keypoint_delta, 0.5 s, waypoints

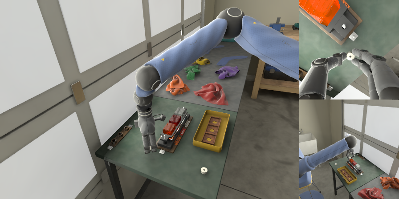R -55 621 630, 1 100 -1, 16 -1 -99, 13, tips 0 -18 177, 15 17 178, -15 18 178. Base. Camera 1465, -4 51 86, 100 9 0

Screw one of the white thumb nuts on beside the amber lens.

R563427524492500484510500521t500512495i500492497m500491497 B500500500
